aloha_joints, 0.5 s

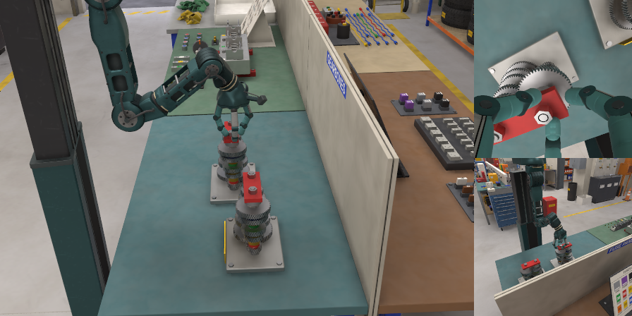R joints 8 -4 131 20 -93 155, 381 -2 222, -1 0 -100, -90 -43 1, 33, tips 0 -24 152, 21 12 152, -22 13 153. Torso joints 829. Base. Camera 202 -1336 914, 12 86 -50, 99 -16 -4
[0.132, -0.065, 2.291, 0.356, -1.617, 2.699, 0.22, 0.000, -0.024, 0.152, 0.021, 0.012, 0.152, -0.022, 0.013, 0.153, 0.829, 0.000, 0.000, 0.000]

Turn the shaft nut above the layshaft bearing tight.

[0.055, -0.041, 2.263, 0.311, -1.590, 2.756, 0.21, 0.000, -0.023, 0.152, 0.021, 0.013, 0.152, -0.020, 0.011, 0.151, 0.829, 0.000, 0.000, 0.000]
